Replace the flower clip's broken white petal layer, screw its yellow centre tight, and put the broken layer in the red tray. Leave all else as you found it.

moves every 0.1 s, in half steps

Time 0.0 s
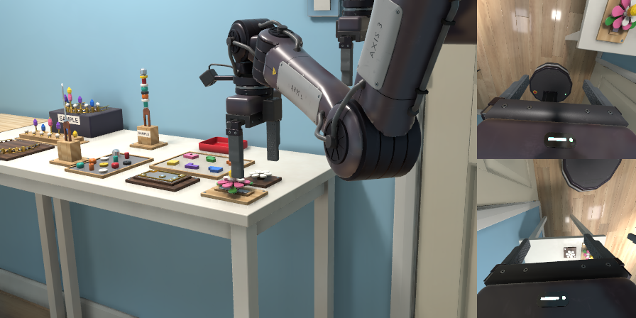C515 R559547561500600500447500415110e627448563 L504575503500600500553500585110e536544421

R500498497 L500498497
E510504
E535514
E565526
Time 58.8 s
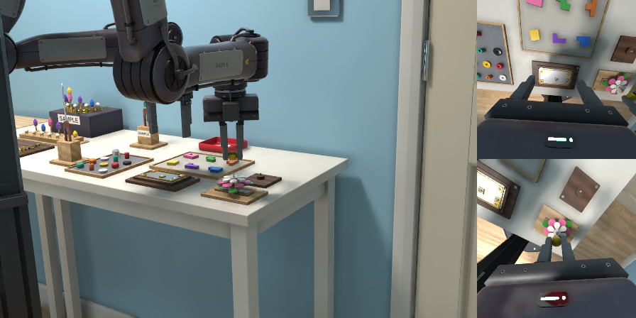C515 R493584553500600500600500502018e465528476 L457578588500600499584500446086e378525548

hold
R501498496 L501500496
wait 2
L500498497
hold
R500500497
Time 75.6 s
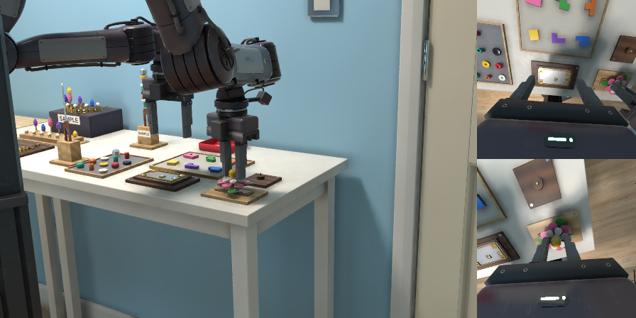C515 R493594553500600500576500435031e483525476 L458578588500600499584500446086e378525548

R499498499501388499500
R500498497500392500500
R501498496500412500500
R500500497501438501469e523488505
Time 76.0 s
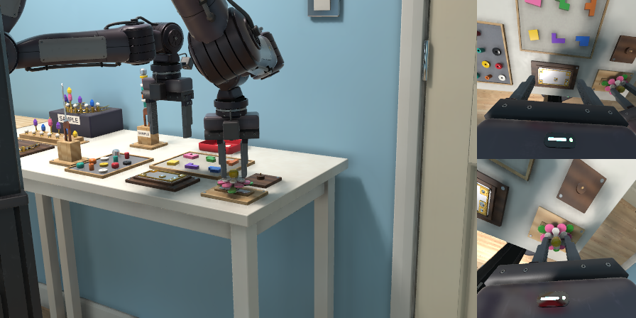C515 R494594553501600500600499502031e493520478 L458579588500600499584500446086e378525548

R497500497499468501500
R499498499500490500500
R499498499
hold
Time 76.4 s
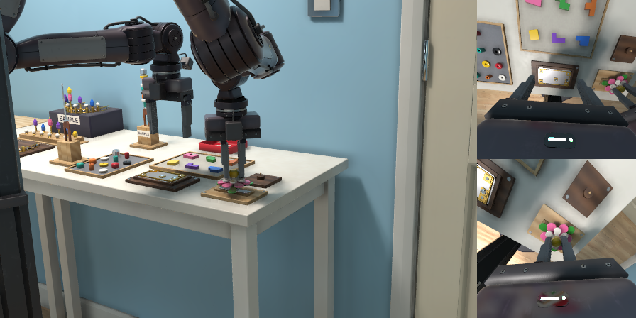C515 R494594553500600500599500511018e494520478 L457578588500600499584500446086e378525548

hold
hold
hold
R499498499500524500500
R499498499500552500500
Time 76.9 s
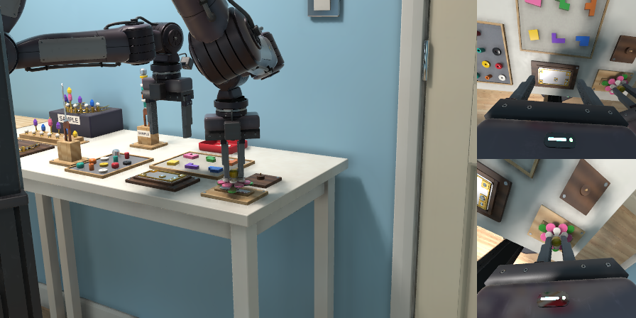C515 R494594553500600500600500498018e493520478 L458579588500600499584500446086e378525548

R499498499501578501500
R499498499501600501500e449524491
R499498499500610500500e429530487
R500500497500610500500
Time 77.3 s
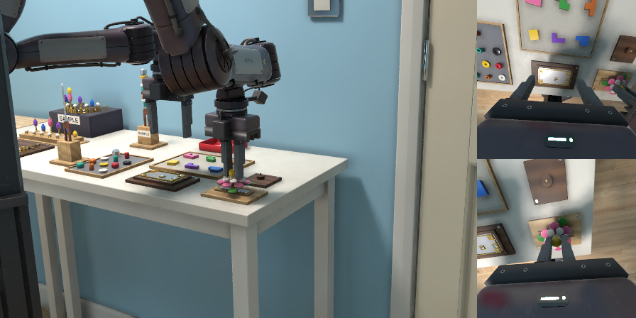C515 R493594553499600500571500430018e482525476 L457578588500600499584500446086e378525548

R500500497500610497500
R501500499500610497500
R501500499500612500500
R501498499501612501500
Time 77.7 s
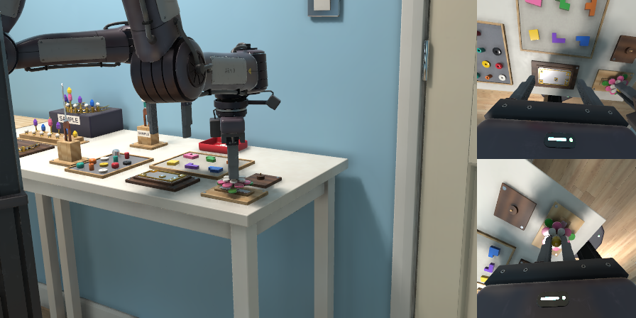C515 R493594554500600500494500400018e472528473 L457579588500600499584500446086e378525548

R500498497501610499500
R500500497501610499500
R501500496500610500500
R501500496500610500500
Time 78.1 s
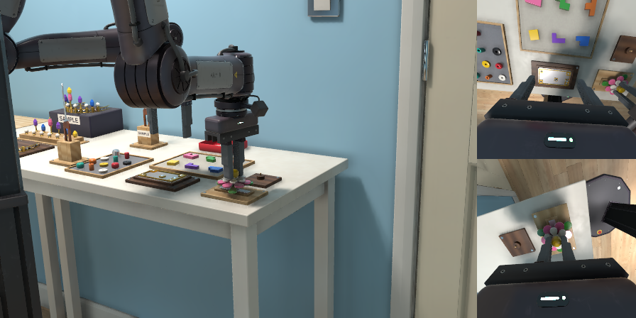C515 R493594554499600500422500438018e467529469 L457579588500600499584500446086e378525548

R500500497499610499500
R500500497499610499500
R501498496500612500500
R501498496500612500500
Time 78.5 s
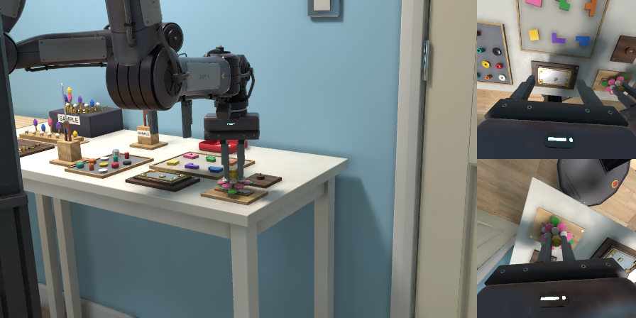C515 R494594554500600500402499518018e464529468 L457579588500600499584500446086e378525549

R500500497500610500500
R500500497499610499500
R500498497499610499500
R500498497500612500500
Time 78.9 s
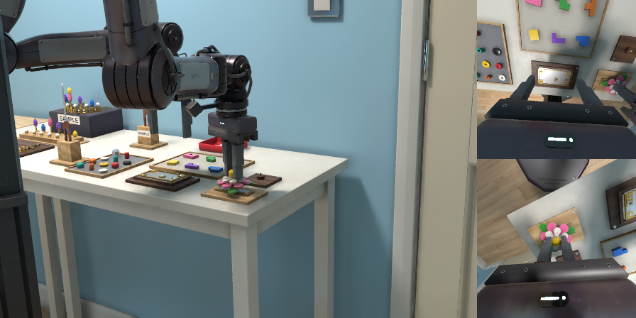C515 R494594554500600500448500586018e462529470 L457579588500600499584500446086e378525549

R500500497500612500500
R500500497500610500500
R500500497500610500500
R500500497499610499500e497498516
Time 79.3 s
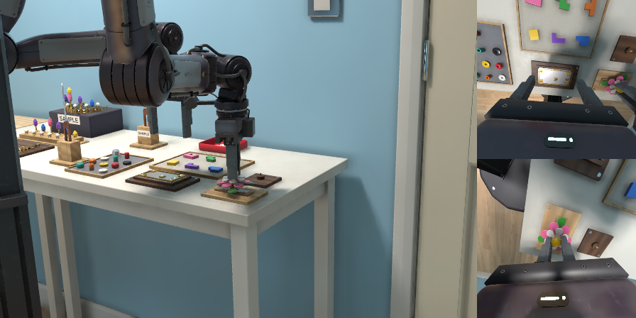C515 R494594553500600500530500595018e460529473 L457579588500600499584500446086e378525549

R500500497499610499500e502498507
R500500497500610500500e501500501
R500500497500608500500e500500500
R500500497500604500500e500500500
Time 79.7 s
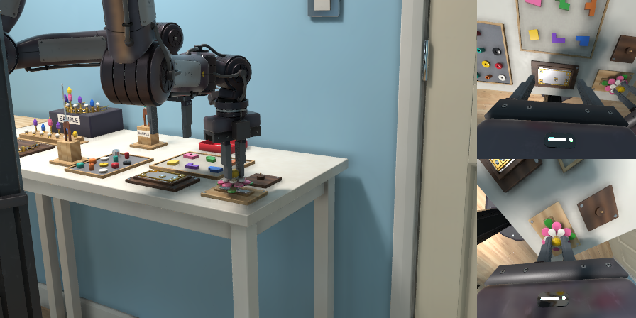C515 R494594553500600500590500543018e460529474 L457578588500600499584500446086e378525548

R500500497500592500500e500500500
R500500497500580500500
R500500497500574500500e500500500
R500500497500570500500
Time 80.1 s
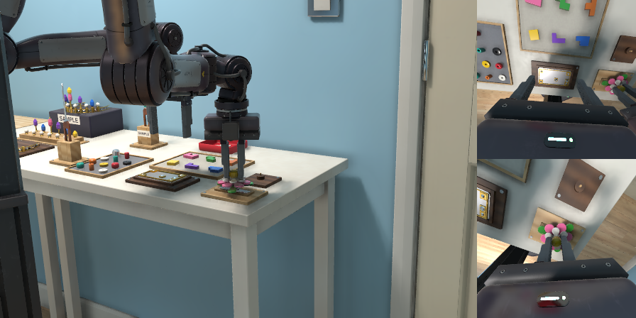C515 R494594553499600500599501485018e460529474 L457579588500600499584500446086e378525548

R500500497501558499500e500500503
R500500497501542499500
R500500497500524500500
hold
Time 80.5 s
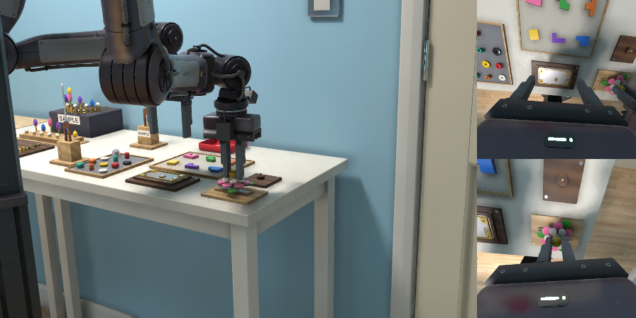C515 R494594553500600500592500460018e460529475 L457579588500600499584500446086e378525549

hold
R500498497500502500518
hold
hold
hold
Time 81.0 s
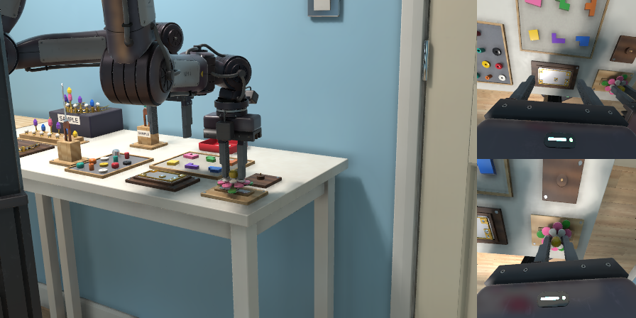C515 R494594553500600500592500460032e460529475 L458579588500600499584500446086e378525549

hold
hold
R499498499500500500509
R499490499
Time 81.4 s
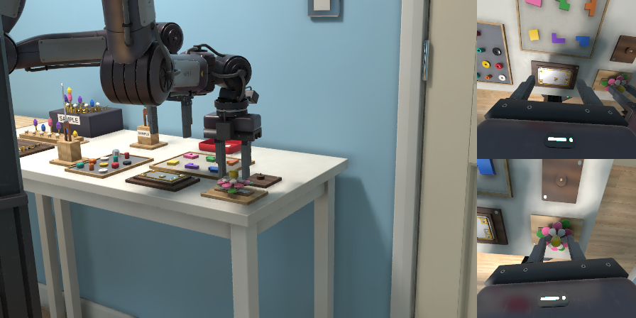C515 R494594553500600500591500459045e460529475 L457578588500600499584500446086e378525549

R501480496500500500521
R511466485
R520454472501500499527
R535452456
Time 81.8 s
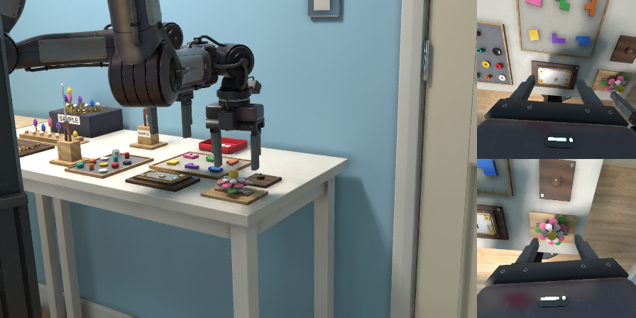C515 R496587551500600500591500459080e465529471 L457579588500600499584500446086e378525549

R547454442500500500523
R552456436e523502451
R549460439499500501509
R534470453
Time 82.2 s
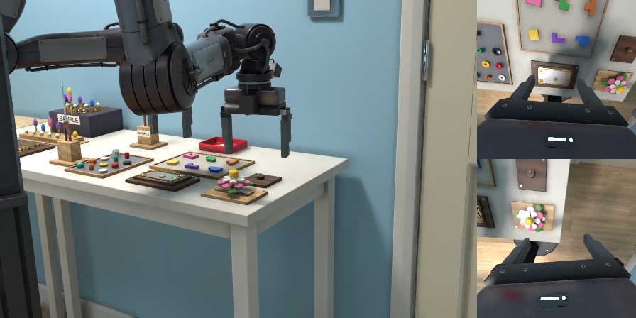C515 R507578538500600500591500459109e470530460 L458578588500600499584500446086e378525549

R521480471
R511490485
hold
hold
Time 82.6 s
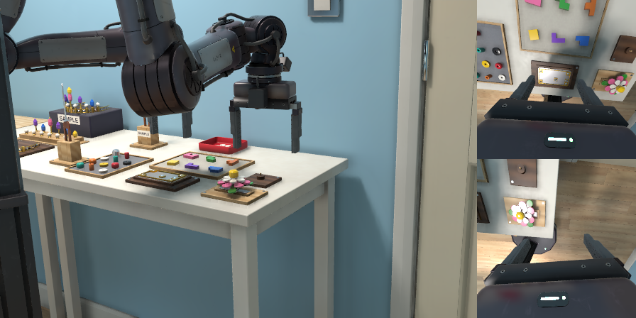C515 R510575534500600500591500459109e471529458 L458578588500600499584500446086e378525548

hold
hold
hold
hold
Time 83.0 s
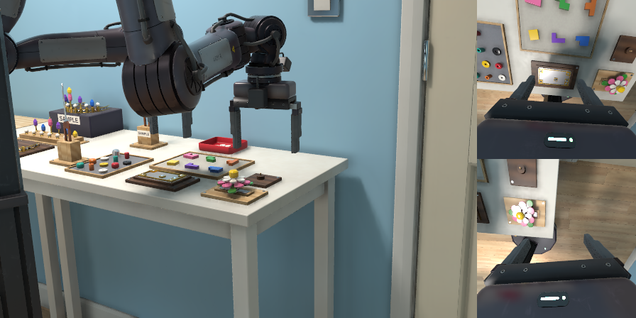C515 R510575534500600500591500459109e472529458 L458578588500600499584500446086e378525549

hold
hold
hold
hold
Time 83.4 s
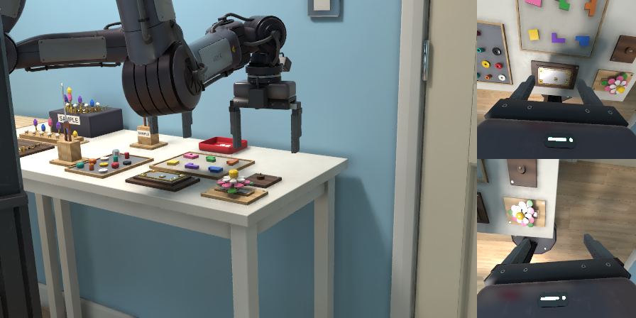C515 R510575534500600500591500459109e472529458 L458578588500600499584500446086e378525549

done
